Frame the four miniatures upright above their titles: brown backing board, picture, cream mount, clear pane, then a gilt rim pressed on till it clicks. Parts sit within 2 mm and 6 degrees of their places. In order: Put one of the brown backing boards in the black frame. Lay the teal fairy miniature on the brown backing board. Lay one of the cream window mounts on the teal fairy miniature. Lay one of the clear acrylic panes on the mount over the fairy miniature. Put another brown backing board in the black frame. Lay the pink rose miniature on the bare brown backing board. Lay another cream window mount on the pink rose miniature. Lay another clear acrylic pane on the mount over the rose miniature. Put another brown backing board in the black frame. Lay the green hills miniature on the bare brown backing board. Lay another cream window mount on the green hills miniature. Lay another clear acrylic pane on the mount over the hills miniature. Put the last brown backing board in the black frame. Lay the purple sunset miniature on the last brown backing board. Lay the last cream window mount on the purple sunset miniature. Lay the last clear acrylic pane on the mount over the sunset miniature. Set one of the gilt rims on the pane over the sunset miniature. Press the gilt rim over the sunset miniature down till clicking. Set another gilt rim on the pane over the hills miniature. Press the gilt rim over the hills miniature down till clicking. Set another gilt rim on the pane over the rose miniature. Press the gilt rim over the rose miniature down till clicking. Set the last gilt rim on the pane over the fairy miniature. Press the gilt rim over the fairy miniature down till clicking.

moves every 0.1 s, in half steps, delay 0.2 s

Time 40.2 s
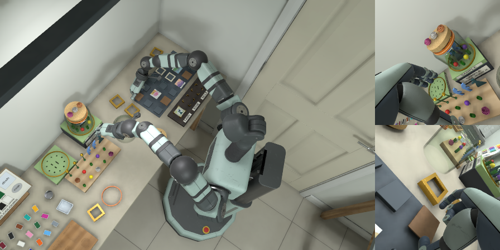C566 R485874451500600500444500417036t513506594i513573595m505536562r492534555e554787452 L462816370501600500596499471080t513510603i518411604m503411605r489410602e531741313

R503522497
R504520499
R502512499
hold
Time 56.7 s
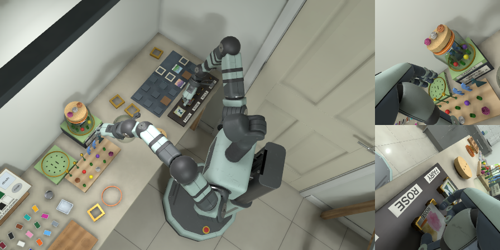C566 R555877448500600500444500417034t513508593i513572594m505537558r492535552e585764456 L462816370501600500596499471080t513510603i518411604m503411605r489410602e531741313

R501492498
R499480498r500500501
R489470514
R473468541e510496497
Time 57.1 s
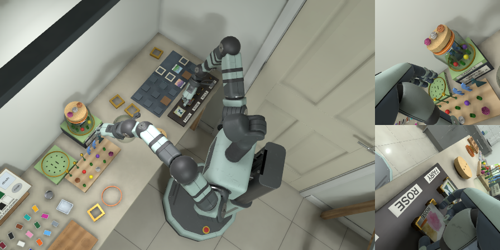C566 R555876448500600500444500417036t513506594i513573594m505536562r492534555e585762455 L462816370501600499596499471080t513510603i518411604m503411605r489410602e531741313

R453476568e505514509
R443490581e494536523
R438498589e488550529
R437500591e484560530
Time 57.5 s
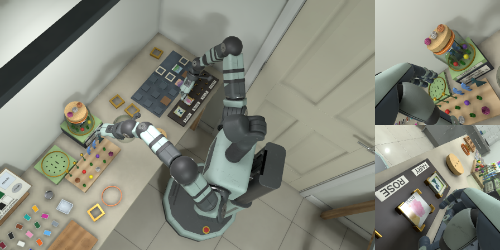C566 R547870459500600500444500417036t513506594i513573594m505536562r492534555e585765456 L462816370501600500596499471080t513510603i518411604m503411605r489410602e531741313

R438500587e481566526
R443500581
R458506562
R475514536
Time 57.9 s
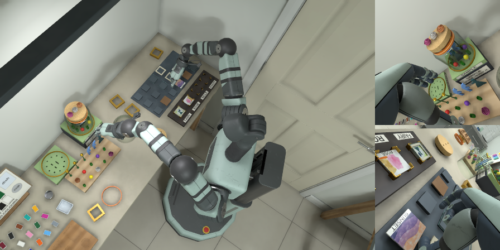C566 R534871478501600500444500417036t513506594i513573594m505536562r492534555e581778462 L462816370501600500596499471080t513510603i518411604m503411605r489410602e531741313

R489514514
hold
hold
hold
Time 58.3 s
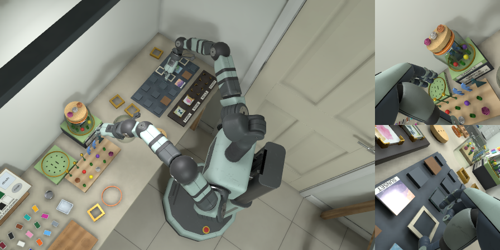C566 R529874485501600500444500417036t513506594i513573594m505536562r492534555e579785464 L462816370501600499596499471080t513510603i518411604m503411605r489410602e531741313

hold
R503508497
R503518497
R503522497
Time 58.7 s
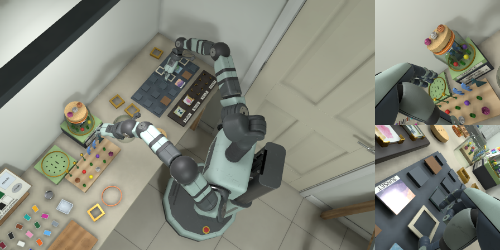C566 R529874485500600500444500417036t513506594i513573594m505536562r492534555e579785464 L462816370501600500596499471080t513510603i518411604m503411605r489410602e531741313

R501518498501502502500
R501510498
hold
hold
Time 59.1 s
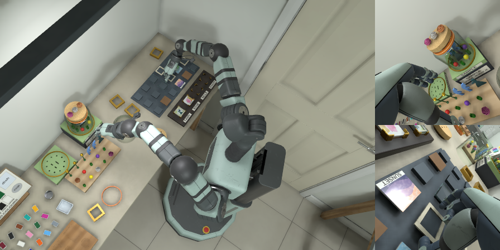C566 R529878485500600500443500418036t513506594i513573594m505536562r492534555e579788464 L462816370501600500596499471080t513510603i518411604m503411605r489410602e531741313

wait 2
Rt500502499i500498498
Rt500505497i500495497
Ri500495497
Rt500505498i500496499
Ri500496500
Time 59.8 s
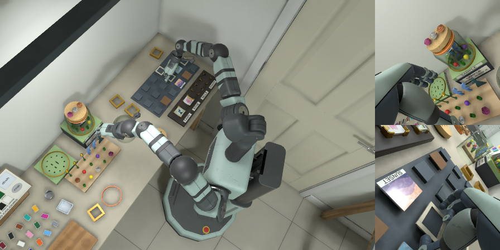C566 R529878485500600500443500418030t513510592i513568592m505536562r492534555e579788464 L462816370501600500596499471080t513510603i518411604m503411605r489410602e531741313

Rt500505499i500495500
Rt501505500i501495500
Rt500501500i500498500
Rt500504499i501496499m500500498r500500499
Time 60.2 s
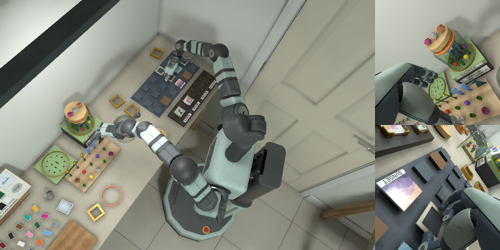C566 R529878485500600500443500418026t513513591i513565592m505536562r492534555e579788464 L462816370501600500596499471080t513510603i518411604m503411605r489410602e531741313

Rm500500497r500500497
Rt500505499i501495499
Rm500500497
Rr500500498
Rm500500497r500500498
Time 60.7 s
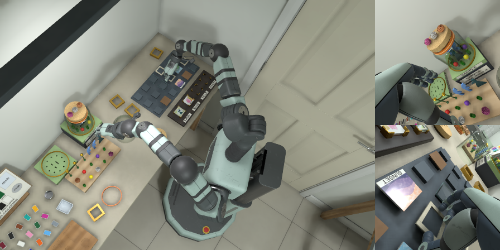C566 R529878485500600500443500418026t513513591i514565592m505536558r492534552e579788464 L462816370501600500596499471080t513510603i518411604m503411605r489410602e531741313

hold
R503496497m500500498r500501498
R503486497
R504472493
R518460470i500495498m500501499r500501499
R536458446
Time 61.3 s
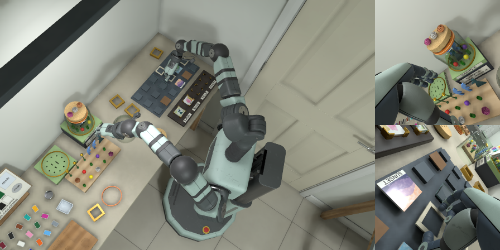C566 R529877485500600500443500418026t513513591i514565592m505536555r492535549e579786464 L462816370501600499596499471080t513510603i518411604m503411605r489410602e531741313

R553472424
R563488409
R566496404e519440474
R566498406499502498500e517450474
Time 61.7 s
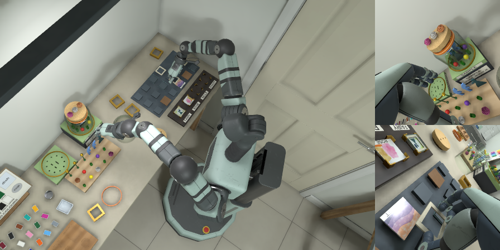C566 R537870473499600500443500418026t513513591i513565592m505537554r492536549e584770459 L462816370501600500596499471080t513510603i518411604m503411605r489410602e531741313

R563500409e512458476
R555502417e506470479
R538508443500500500500
R520514469
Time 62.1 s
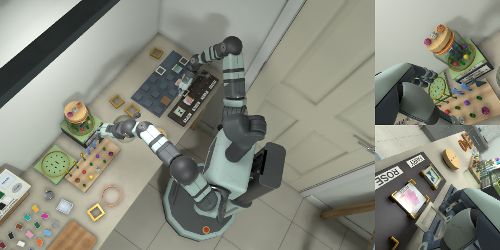C566 R551871454500600501442500419026t513513591i513565592m505537554r492536549e587760454 L462816370501600500596499471080t513510603i518411604m503411605r489410602e531741313

R509510489
R503504495
hold
R501498498
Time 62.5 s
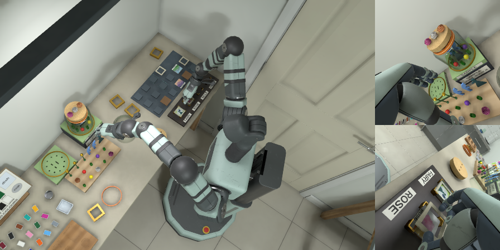C566 R554873448500600501442500419026t513513591i513565592m505537554r492536549e587761454 L462816370501600499596499471080t513510603i518411604m503411605r489410602e531742313

hold
R502502499
R504504499500498500500
R503508497
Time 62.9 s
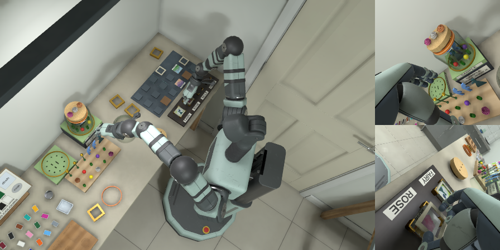C566 R554873448500600501442500419026t513513591i513565592m505537554r492536549e587761454 L462816370501600500596499471080t513510603i518411604m503411605r489410602e531741313

R501508498
R501508498
R501506498
R501504498
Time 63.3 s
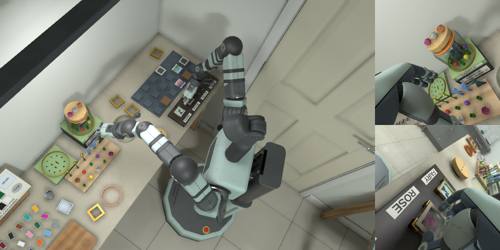C566 R555875448500600500443500418026t513513591i513565592m505537554r492536549e586762455 L462816370501600500596499471080t513510603i518411604m503411605r489410602e531742313

hold
hold
hold
Rt500502500i500497500
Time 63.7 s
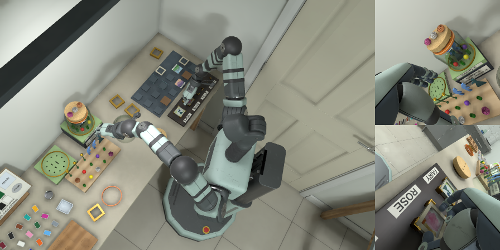C566 R555876448500600500443500418026t513513591i513565592m505537554r492536549e586763455 L462816370501600500596499471080t513510603i518411604m503411605r489410602e531742313

Rt499500500i500499500
Rt500499500i500501500
Rt500499500
Rt500498500i500502500
Rt500496501i500505501m500499504r500499503
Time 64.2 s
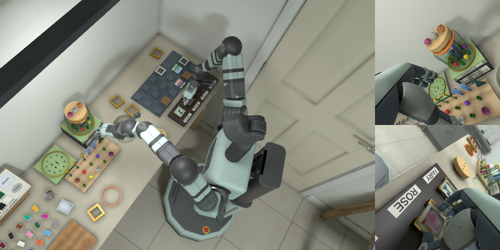C566 R555876448500600500442500418027t513512591i513566592m505537554r492536549e586763455 L462816370501600500596499471080t513510603i518411604m503411605r489410602e531742313

Rt500495503i500506503m500500505r500499504
Rm500500505r500499505
Rm500500504r500499504
hold
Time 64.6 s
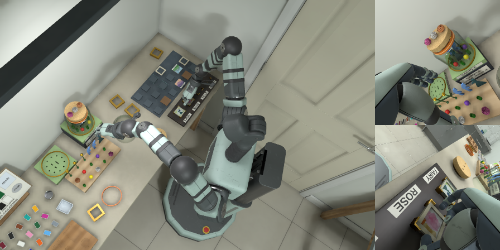C566 R555876448500600500443500418035t513507594i513572594m505537559r492534552e586763455 L462816370501600500596499471080t513510603i518411604m503411605r489410602e531742313

R501492498m500500502
R501480498r500500501
R486474508
R459474524
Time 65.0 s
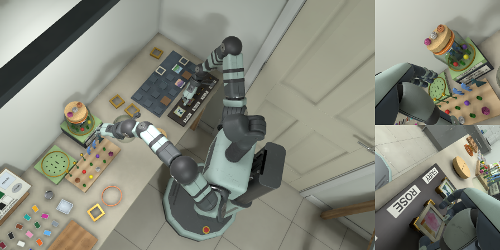C566 R555874448500600500442500418036t513506594i513572595m505537562r492534555e586762454 L462816370501600499596499471080t513510603i518411604m503411605r489410602e531742313

R433482541
R418492549
R411498553
R411498553
